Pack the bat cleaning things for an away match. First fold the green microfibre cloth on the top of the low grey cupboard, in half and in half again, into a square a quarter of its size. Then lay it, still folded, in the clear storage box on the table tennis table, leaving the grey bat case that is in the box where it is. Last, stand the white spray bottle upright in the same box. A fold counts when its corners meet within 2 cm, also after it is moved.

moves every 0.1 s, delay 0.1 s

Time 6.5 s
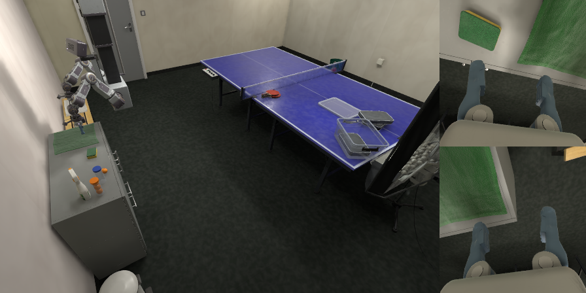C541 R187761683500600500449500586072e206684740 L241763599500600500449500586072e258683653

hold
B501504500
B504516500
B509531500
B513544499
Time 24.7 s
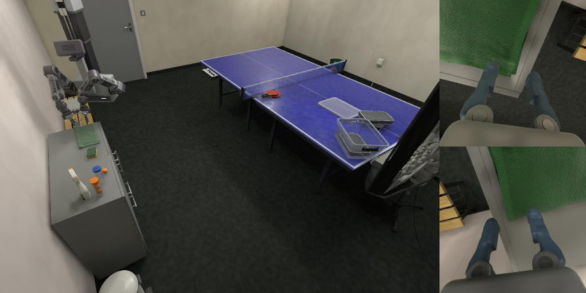C541 R183792663516599501553493415039e166684691 L205792677492599487447507585039e250693687

R501530500 L500530500500499500500e491524482
R501533499 L500533500e492529478
R500531499 L500530500e495530478
R500526499500500500491 L500526500500500501492e498528480
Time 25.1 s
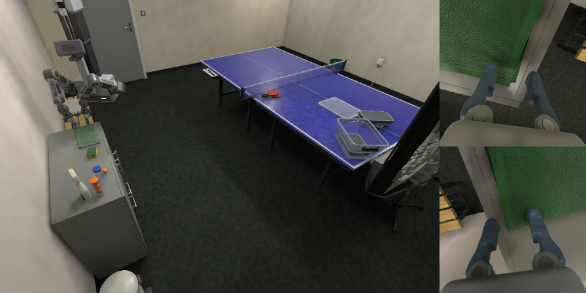C541 R183801663516599502553493416039e167689685 L205801677492599487446507584039e248699683

R501517498 L501517498e502522484
R503509496500500500483 L503509496500500500483e505515488
R504504495 L504504495e506508492
R503504496500500501490 L504504496500500500484e505506494
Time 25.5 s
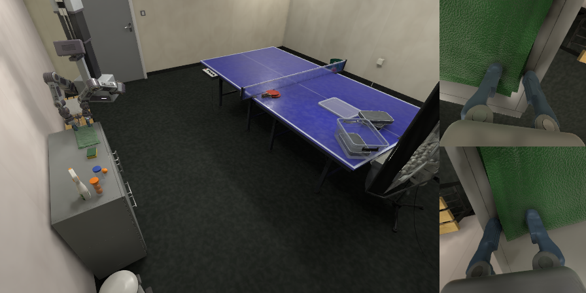C541 R184805662516599501554492416030e168693680 L206805676492599487446507584026e248706677

R502504497501500501490 L503504497
R502504497501500501490 L503504498501500501492
R503504496501500500490 L503503497501500500493
R503504497501500501491 L503503497501500500495
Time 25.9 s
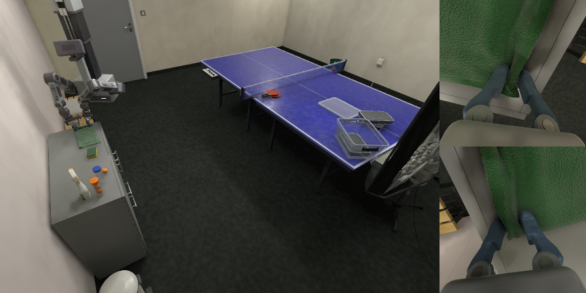C541 R185805660516599501554492416015e169693680 L207806674492599486446508584009e249707676

R501504499501500501494
R501504499500500501494
R501504499500500500494
R500503501
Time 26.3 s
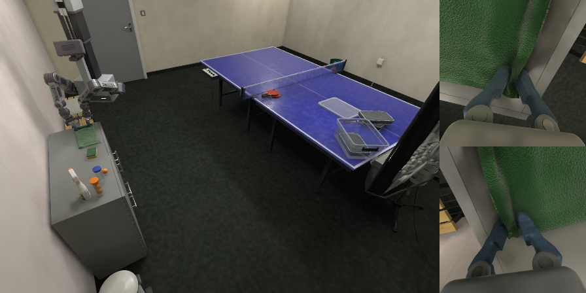C541 R186806659516599501554492416007e169694680 L207806673492599486446507584005e250707676

L501503501500500500490
hold
hold
hold
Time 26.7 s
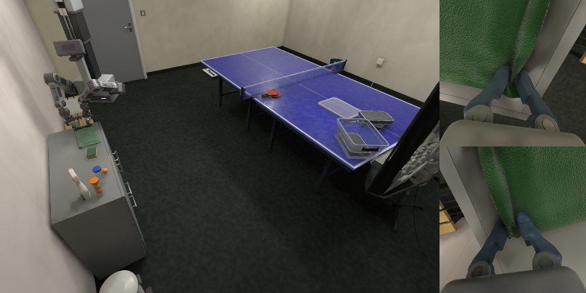C541 R186806659516599501554492416007e169694680 L207806673492599486446508584004e250707676

hold
R502494498 L504493497
R505483492 L507483491500501500500
R511469483499501500500 L512469482499501499500
R516458473498501499500 L517458473498501498500
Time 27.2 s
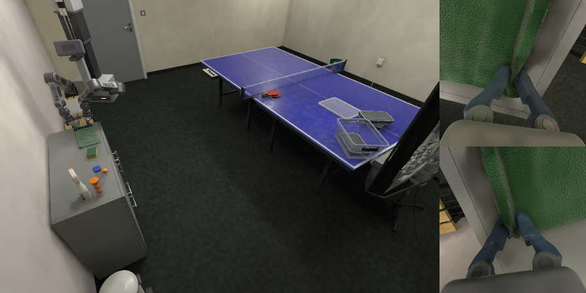C541 R186804659516599501554492416006e169693681 L208804672492599486446507584004e252706676

R521454465497501498500 L522454464497500498500
R525456459497500498500 L526456458497500498500
R529461454496500497500 L530461452496500497500
R531467451496500497500 L533467449496501497500
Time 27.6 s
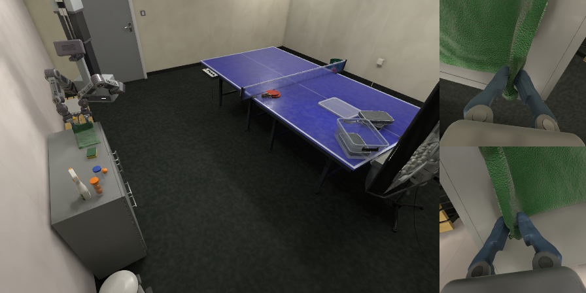C541 R192791649517598498553489416006e170688686 L214791663494598484447510584004e261697678

R533477448495501497500 L535477446495501497500
R534488446495501497500 L536488444495501497500
R535502445494501497500 L536502442494501497500
R535514445494501496500 L536514443494501496500
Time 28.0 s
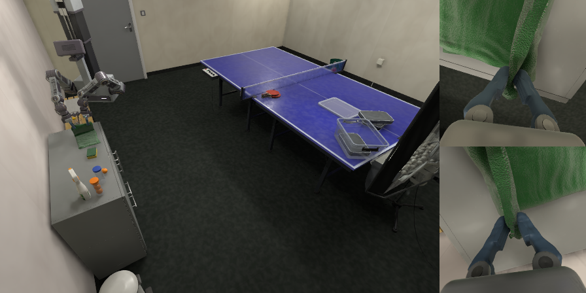C541 R202783633520598494552484416006e173691683 L224783646496598480448516584004e269693680

R534523447494501496500 L534523445494501496500e506523481
R532529450495501496500 L533529449495500497500e504527479
R527534458495501497500 L528533456496500497500e503529480
R521537467 L523536465496500498500
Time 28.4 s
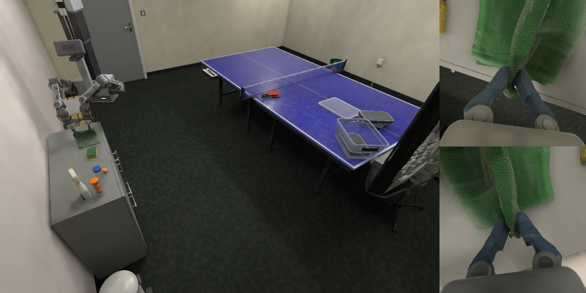C541 R212788617523597489551478417006e178704674 L235788629499597475450522584004e271699675

R514535477 L516534476
R509530485 L510530485
R505520491498500499500 L505520492
hold
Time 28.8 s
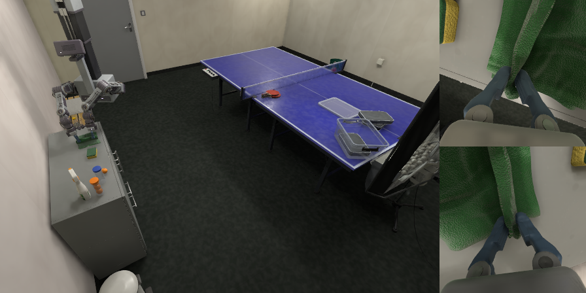C541 R218798608525596487550476417006e181718668 L241798620501596472450525583004e271707670

L500505499
hold
hold
R500501500
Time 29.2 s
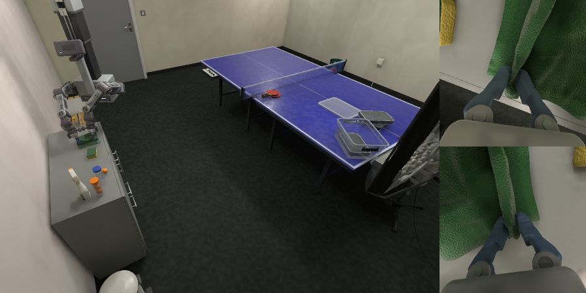C541 R219801607525596485550474417006e182720668 L242801619501596471450525583004e271709669

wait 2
R501500498 L501500498
R502500496500500500523 L502500496500501500525
R504499493 L504499493
R505498492 L505498492
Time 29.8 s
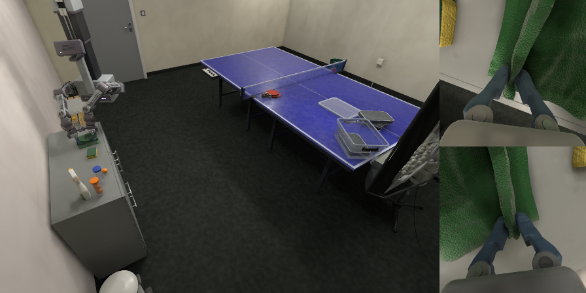C541 R219801606525596485550474417009e182721667 L242801618501596471450525583009e271709669

R505495491 L506495492
R505491492 L505491492
R503483492 L504483493499498500500
R501473493500501500500 L503476494500496501500
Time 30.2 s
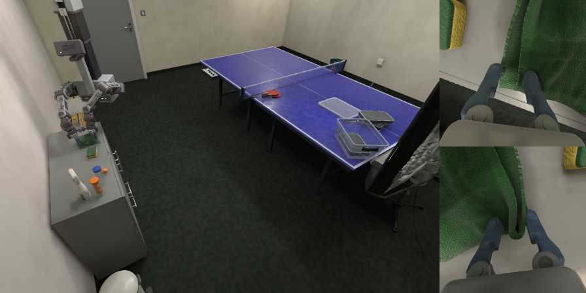C541 R220799604525596486550474417029e183724667 L243799616501596471451525583029e272709669

R492466496500505500500 L502475497500490503500
R483464499500509500500 L500479500501485505500
R474465502500513500500 L499485503501480507500
R470466504500515500500 L498489505502477509500
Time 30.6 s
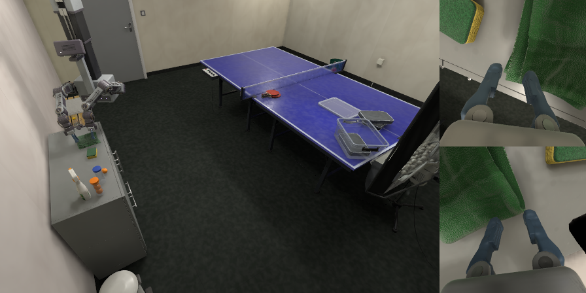C541 R218789602524596484545474415029e182719668 L244792615501596471441524577029e273706671

R468467504500516500500 L498491506502475509500
R468468505500516500500 L498492507502475509500
R468469505500517500500 L497493507502475509500
R468471506500517500528 L497494507502475509528
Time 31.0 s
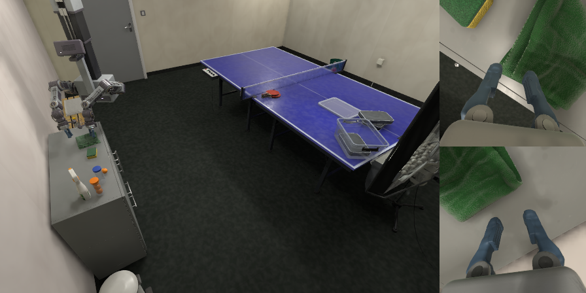C541 R208779604522595480530474408029e177707672 L243789617499596473421516560029e276705671

R469474506501518500500 L498496507502475510500
R469476507501518500500 L498498507501475510500
R470479507501519501500 L498500507501475510500
R471481508500519501500e486481514 L497501506502475509500
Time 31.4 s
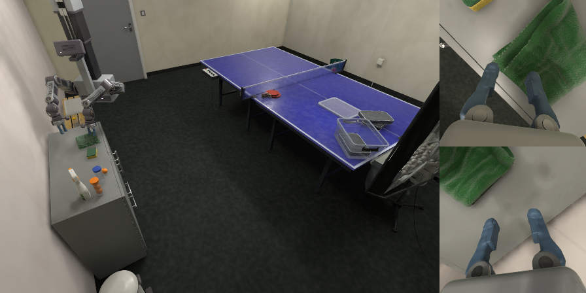C541 R198770605518595476512474404044e172699676 L243788619496596474407506536041e279705671

R472482508500520501500 L497501506502475509500
R472482508500520500500 L497501506502476509500
R472482508500520500500 L498501506502475509500
R473483508501519500500 L498502507502475509500
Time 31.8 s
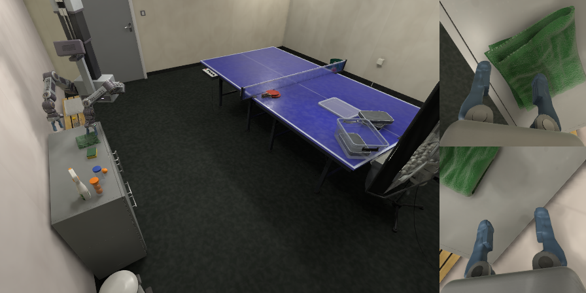C541 R190765608512595473491474404057e168693681 L242788621493596474401496510057e282706671

R472483508501519500500 L497502507502475509500e512507498
R472483508501520500500 L497502507501475510500
R472483508500520500500 L498502506501475510500
R472483508500520500500 L498501506501476509500
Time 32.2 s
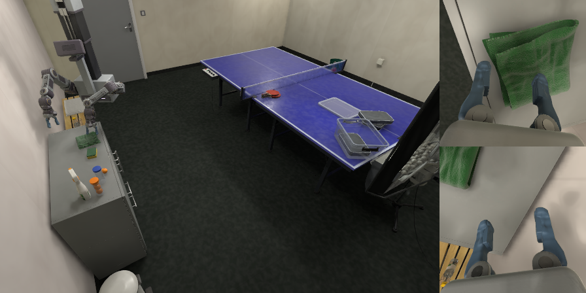C541 R181759610506596471471474408057e164689685 L241789623491596474402486483057e285708670

R473483508500519501500 L498501506502476509500
R474484508500518501500 L497501506502477509500
R479487507500515500500 L498501505501481507500
R484490505500512500500 L499501504501486505500
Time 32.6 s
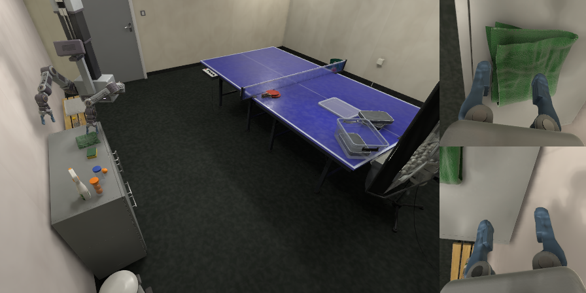C541 R173754613500596470453474415057e162685689 L240789625488595473412477459057e288709670

R490493503 L499501502501491503500
hold
R498499500 L500500500500498501500
R499500500
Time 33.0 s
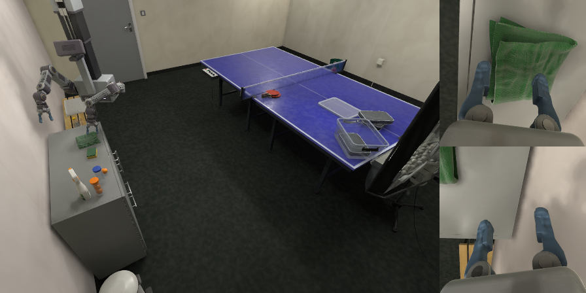C541 R169752614498596470447474420057e161684691 L240789625488595472417475450057e289710670

hold
hold
L500501500500504499481
L500501499500509498500
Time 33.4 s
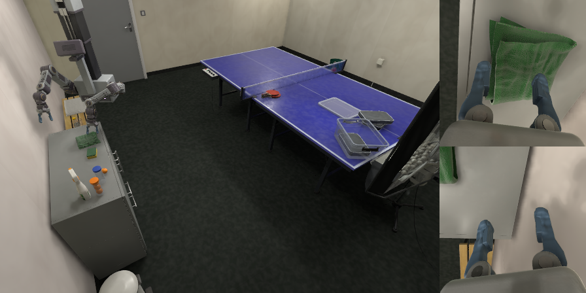C541 R169752614498596471447474420057e161684691 L240789625487595472418474450057e289710670

L500502498500515496500
L500502497500520495500
L500502496500523494500
L500502496499525494500
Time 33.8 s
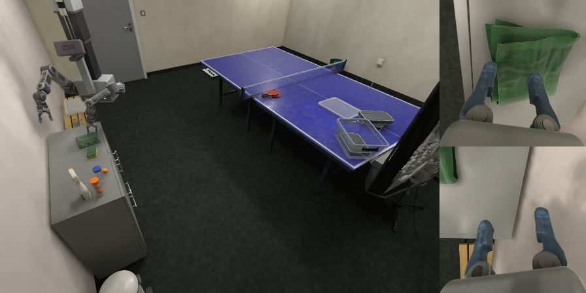C541 R169752614498596471447474420057e161684691 L240790625487596474410478463039e289710670

L500503496499525494500
L500503496499526494500
L500503497500526494500
L500502496499526494500
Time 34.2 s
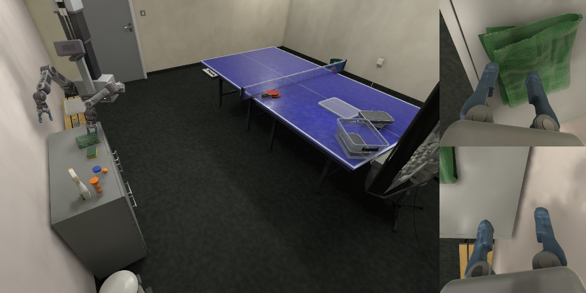C541 R169752614498596471447474420057e161684691 L240791624486596477402484490038e287709670

L500502497499525493500
L500503496499525493500
L500503496500525493500
L500503496500525494500e491501498
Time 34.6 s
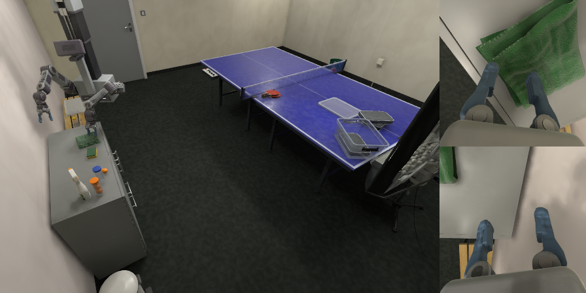C541 R169752614498596471447474420057e161684691 L240791623487597480402491517038e284708670

L500502496500525494500e492502498
L500503497499526494500e491500499
L501503496499526493500
L501503497499526493500
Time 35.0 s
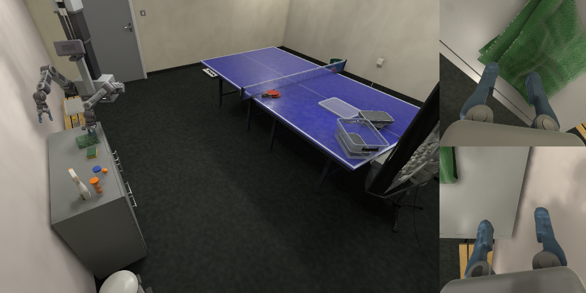C541 R169752614498596471447474420057e161684691 L240792621489598483410497543038e281708669

L500502496499525494500
L500502496500525494500
L500504496500524494500
L501506496499523494500
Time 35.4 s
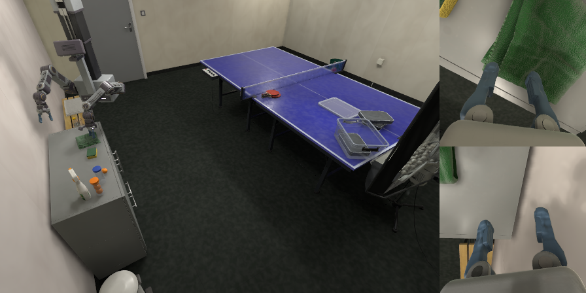C541 R169752614498596471447474420057e161684691 L240793620491598485425503566038e277708669

L500514498499517496500
L501522499499511497500
L500526499
L500525500
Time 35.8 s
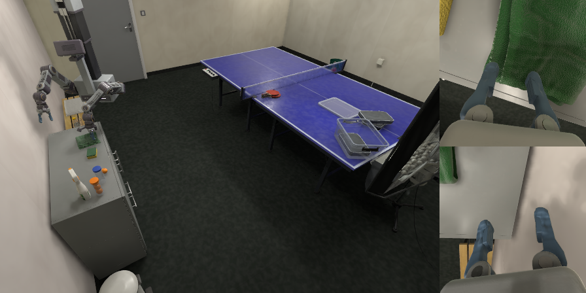C541 R169752614498596471447474420057e161684691 L240798619493599486438507578038e274709669

L500517500
L500510500
L500504500
hold
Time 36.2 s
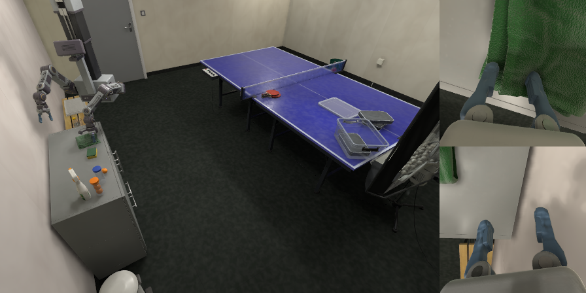C541 R169752614498596471447474420057e161684691 L240803619493599486439507579038e273713667

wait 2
L498501502500500500490
L497500504500500500490
L496500505500500500490
L496500506500500500490
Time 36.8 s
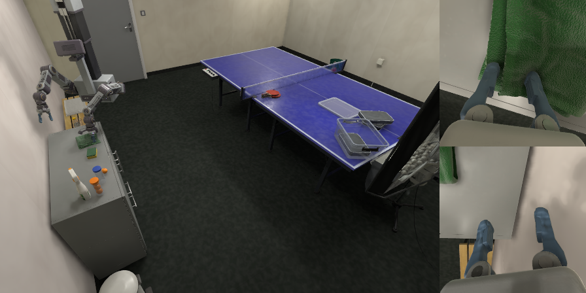C541 R169752614498596471447474420057e161684691 L240803620493599486439507579033e273713667

L496499505500500500490
L496499505500500500490
L496499505500500500490
L497499504500500500492
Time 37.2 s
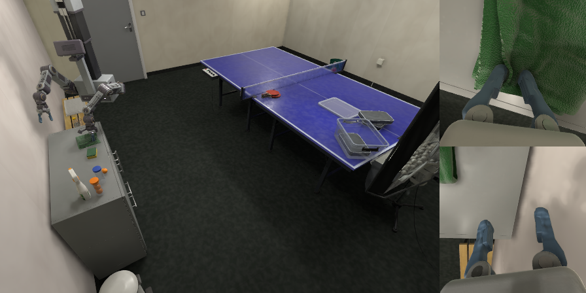C541 R169752614498596471447474420057e161684691 L239803622493599486439507579015e273712667

L498499503500500500494
hold
hold
hold
L502495497
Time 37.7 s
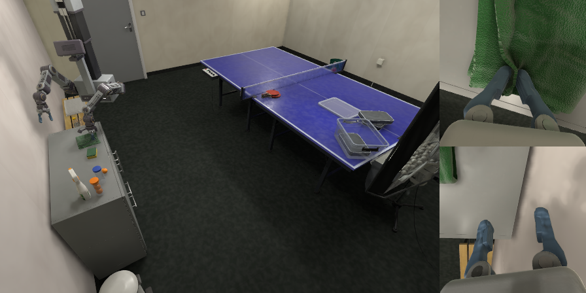C541 R169752614498596471447474420057e161684691 L238802622493599486439507579005e273711668

L506491494
L509491490
L512493488
L512496487
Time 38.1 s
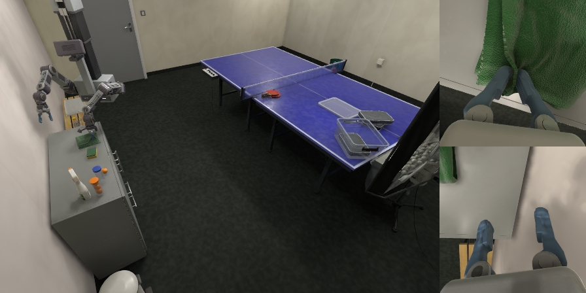C541 R169752614498596471447474420057e161684691 L240800621493599486439507579005e273711668

L512498487
L509499491
hold
hold
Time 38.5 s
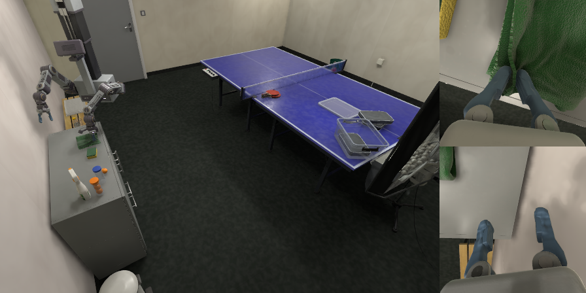C541 R169752614498596471447474420057e161684691 L243799617493599486439507579005e274711668

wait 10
L500501500
L501503499
L502505498
L503505496
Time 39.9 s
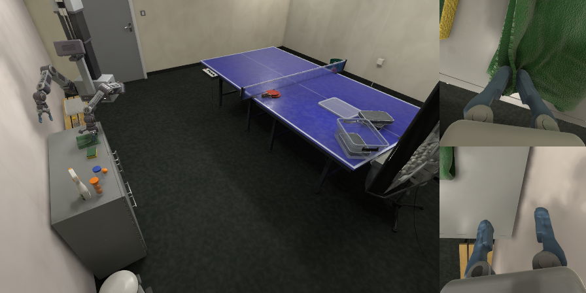C541 R169752614498596471447474420057e161684691 L243799617493599486439507579005e274711668

L504504495500500500525
L505501493
L506498492
L506495492
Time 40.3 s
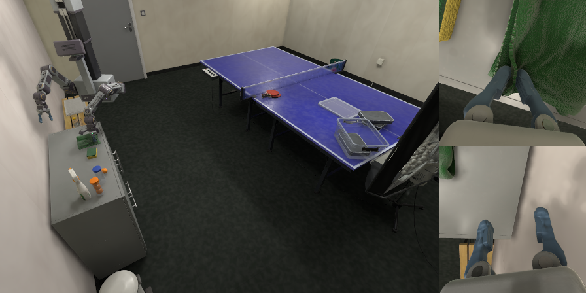C541 R169752614498596471447474420057e161684691 L244801615493599486439507579005e274713667

L506491493
L504484495
L502477497
L501473499
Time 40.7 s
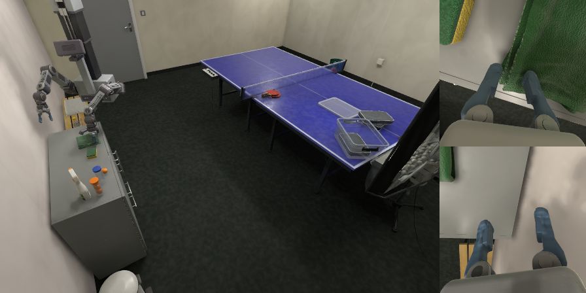C541 R169752614498596471447474420057e161684691 L246798613493599486439507579030e274712667

L500473499
L500480500
Le502496502
hold
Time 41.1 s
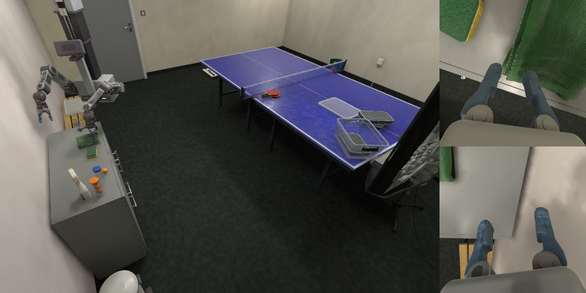C541 R169752614498596471447474420057e161684691 L246790613493599486439507579030e275708669

hold
hold
hold
R501495500500501497500 L499501501500496501532
